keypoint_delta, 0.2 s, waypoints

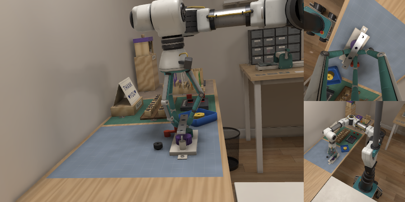R 52 245 728, 0 100 0, -98 0 19, 21, tips 0 -21 200, 12 10 198, -10 10 199. Camera 311, -3 23 97, 99 12 0

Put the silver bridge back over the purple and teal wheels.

R498501500490499502519500497t500508498i497495499m503492498
